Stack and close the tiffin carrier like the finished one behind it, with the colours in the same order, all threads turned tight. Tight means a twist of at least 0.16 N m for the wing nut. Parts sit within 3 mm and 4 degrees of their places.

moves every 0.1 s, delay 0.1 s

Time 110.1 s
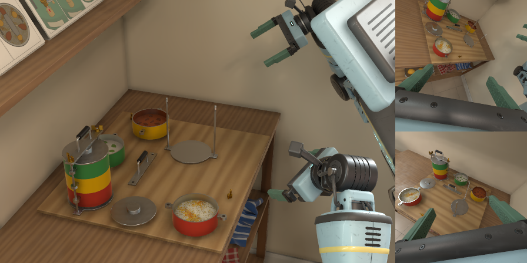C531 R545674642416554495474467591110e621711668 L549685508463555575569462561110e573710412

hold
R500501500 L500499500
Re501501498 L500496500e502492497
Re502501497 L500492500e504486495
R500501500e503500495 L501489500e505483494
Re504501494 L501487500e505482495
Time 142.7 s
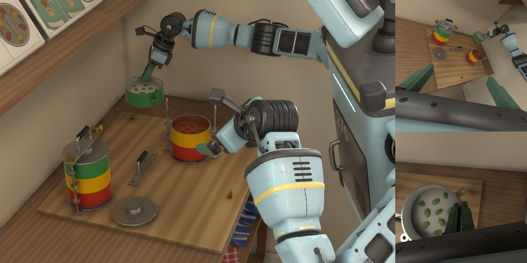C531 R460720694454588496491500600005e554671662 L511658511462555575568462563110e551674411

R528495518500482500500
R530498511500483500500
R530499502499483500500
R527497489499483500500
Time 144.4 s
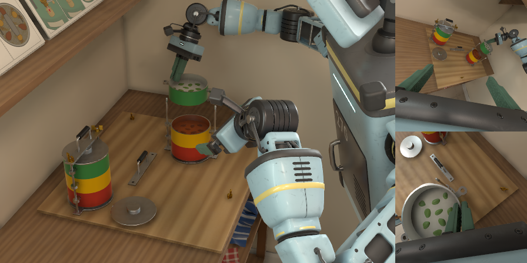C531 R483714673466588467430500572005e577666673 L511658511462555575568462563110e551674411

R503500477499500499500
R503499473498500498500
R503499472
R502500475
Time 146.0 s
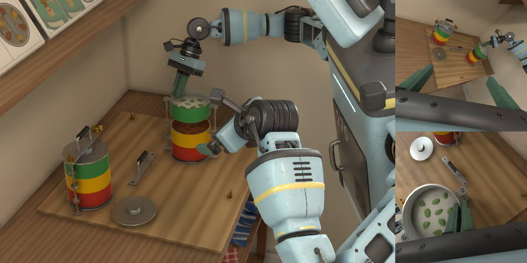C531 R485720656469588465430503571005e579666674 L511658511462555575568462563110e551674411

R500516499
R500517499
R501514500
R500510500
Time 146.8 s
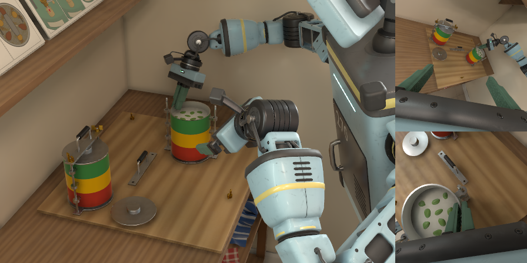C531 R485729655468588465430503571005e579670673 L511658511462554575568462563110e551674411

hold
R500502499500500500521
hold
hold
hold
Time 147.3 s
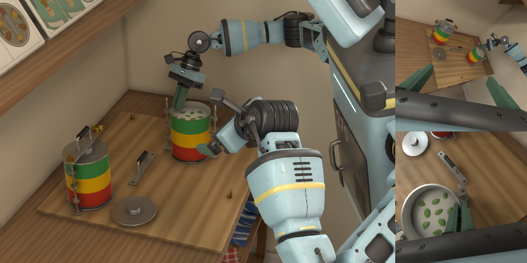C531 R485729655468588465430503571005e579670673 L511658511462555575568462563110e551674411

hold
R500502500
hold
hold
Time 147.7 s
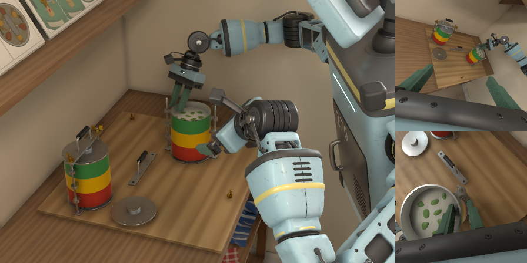C531 R485730656468588465430503572026e579670673 L511658511462555575568462563110e551674411

hold
hold
R502493500500500499527
R502484501
R498475500
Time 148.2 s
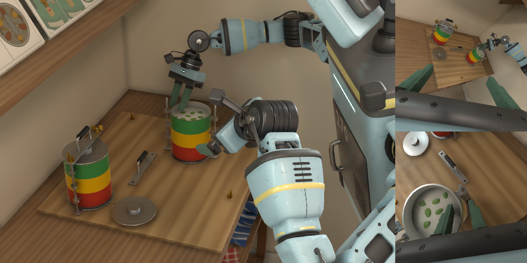C531 R485726656469588465430504572046e579669674 L511658511462555575568462563110e551674411

R495473494
R488472485
R482474476
R478480466
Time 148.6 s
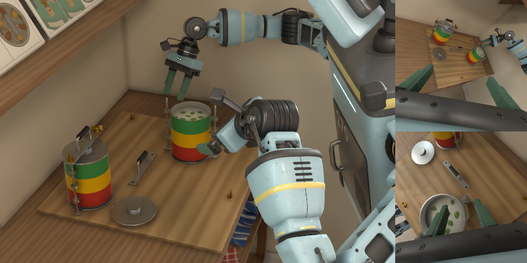C531 R481715650469588465430504572053e575669672 L511658511462555575568462563110e551674411

R477486459500501500500
R477492455501504500500
R477494454501508500500
R478495454501510500500
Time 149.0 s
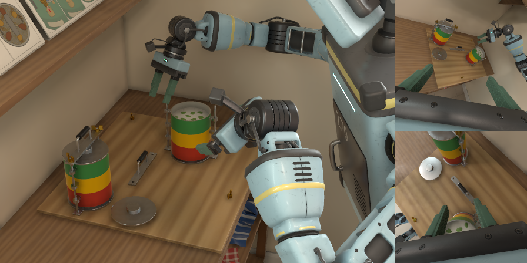C531 R471710631467589468435503576053e563675665 L511658511462555575568462563110e551674411

R478495455501512500500
R477496455500513500500
R477496455500513500500
R478496455501513500500
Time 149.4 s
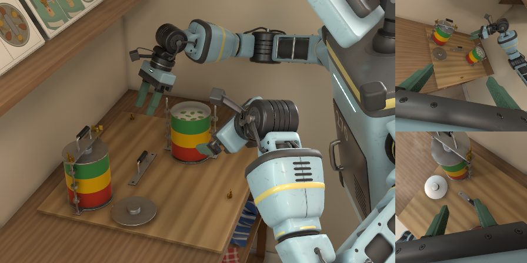C531 R461708611462589475450503587053e549679655 L511658511462555575568462563110e551674411

R479496455501513500500
R479497454501513500500
R479498454501512500500
R478498454501512500500
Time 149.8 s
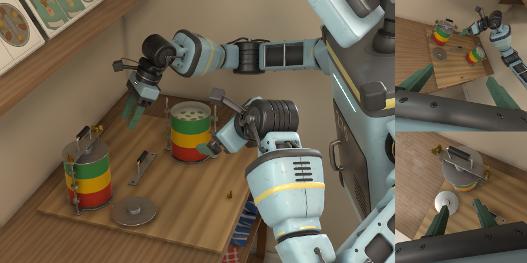C531 R452707591459590485467501595053e536680640 L511658511462555575568462563110e551674411

R479497455501513500500
R480497456500513500500
R481498458500512500500
R483498463501510500500
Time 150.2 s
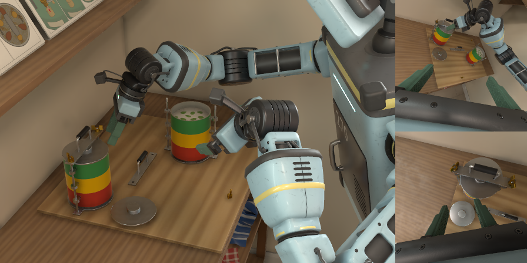C531 R443706571457590493486501599053e525678620 L511658511462555575568462563110e551674411

R487498470501508500500
R491499478500506500500
R494499485500504500500
R496499493
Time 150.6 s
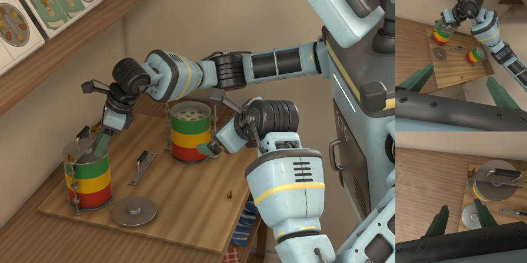C531 R438705561457590499496500600053e521674607 L511658511462555575568462563110e551674411

hold
hold
hold
B496498500
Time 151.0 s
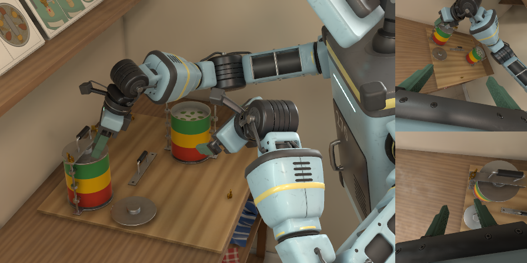C531 R438705560457590499496500600053e520674607 L511658511462555575568462563110e551674411

B484494499
B469488499
B459484498
B458483498
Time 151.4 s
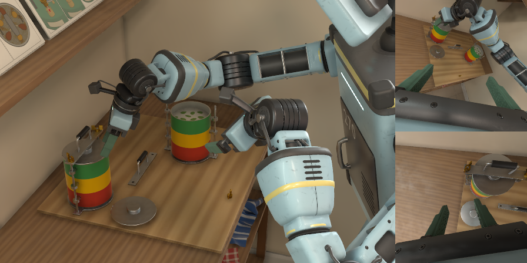C531 R449706566457590499496500600053e532674612 L521659516462555575568462562110e562674416

B465487498
B480492499
hold
hold
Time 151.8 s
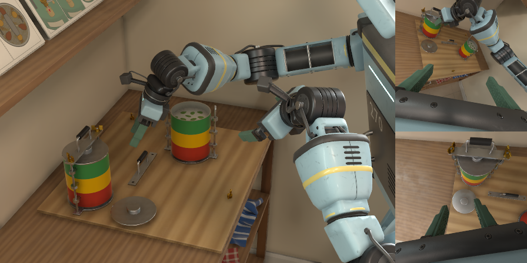C531 R460705572457590499497500600053e542674617 L533658521462554575568462562110e571674421

hold
hold
hold
hold
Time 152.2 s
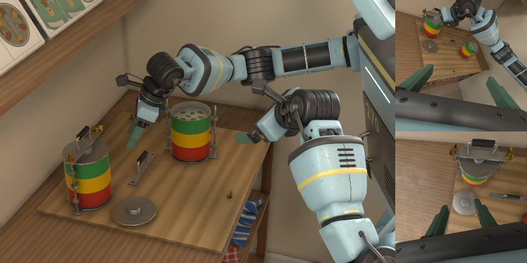C531 R459705571457590499497500600053e541674617 L531658521462554575568462562110e571674421

hold
hold
hold
hold
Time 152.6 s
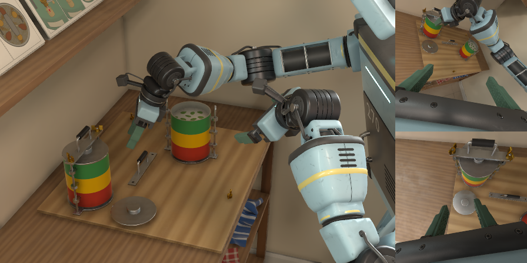C531 R458705571457590499497500600053e542674617 L531658521462555575568462562110e571674421

R500509500
R500521500
R500532500
R500539500
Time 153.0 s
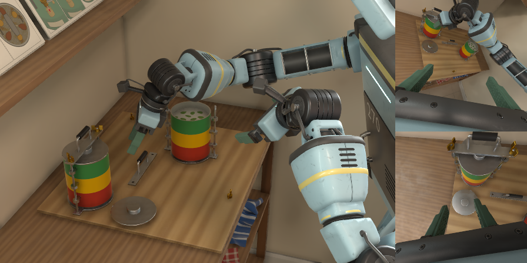C531 R459713571457590499497500600053e543678617 L531658521462555575568462562110e571674421

R500547500
R500552500
R500553500500500501500
R499551501
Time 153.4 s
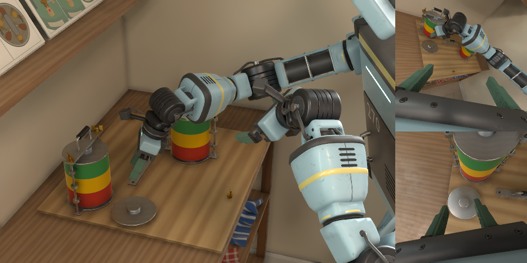C531 R459735571457590499497500600053e546686615 L531658521462555575568462562110e571674421

R500545500
R500537500
R500527500
R500519500
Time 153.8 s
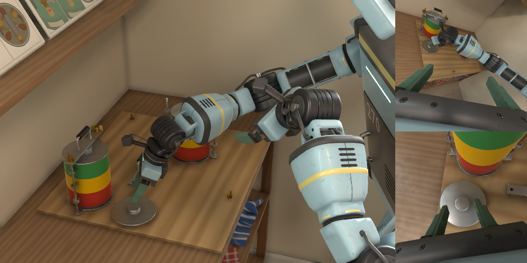C531 R459752571456590499497500600053e548692611 L531658521462555575568462562110e571674421

R500510500
hold
hold
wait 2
R498505500
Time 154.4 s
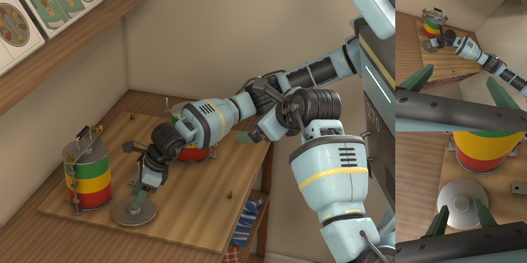C531 R459754571456590499497500600053e548692610 L531658521462555575568462562110e571674421

R496511500
R496513499
R497511500
R498509500
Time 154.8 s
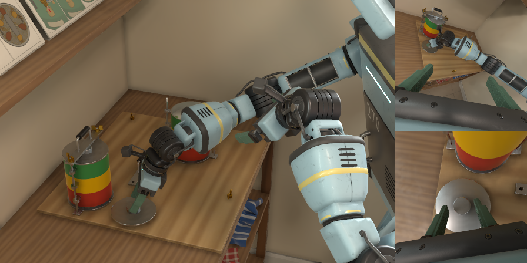C531 R457759571456590499497500600053e548692606 L531658521462555575568462562110e571674421

R498507500
hold
hold
hold
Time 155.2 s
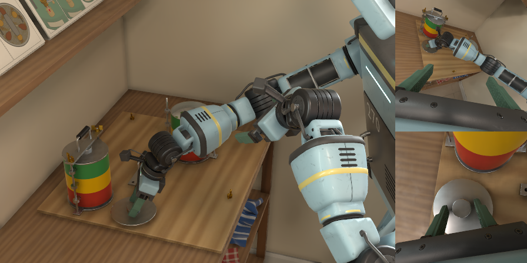C531 R456761571456590499497500600053e548692604 L531658521462555575568462562110e571674421

hold
R500501500500500500460
R500501500500500500460
R500500500500500500460
R500500500500500500463
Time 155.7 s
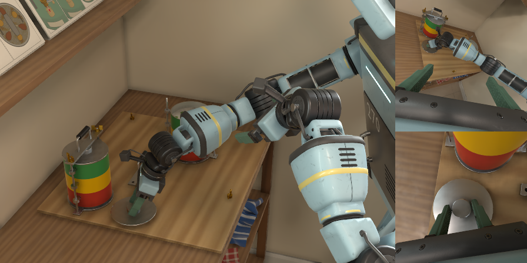C531 R456761571456590499497500600037e548692604 L531658521462555575568462562110e571674421

hold
hold
R501495500
R501486500
R503477504
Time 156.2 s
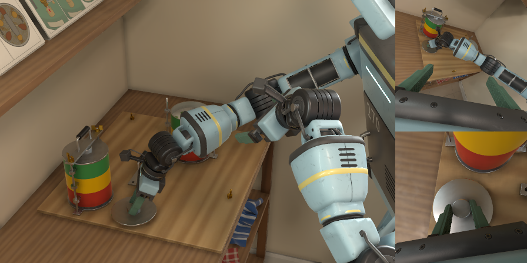C531 R457760571456590499497500600037e548692606 L531658521462555575568462562110e571674421

R508469508499501500500
R515465514499504500500
R520462521500508500500
R523463528500511500500e509501537
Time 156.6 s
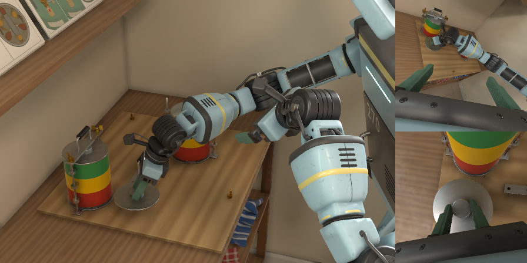C531 R461746575456590500501500600037e549691621 L531658521462554575568462562110e571674421

R525467533500512499500
R527471536500512499500
R528472537500512500500
R528473537500512500500
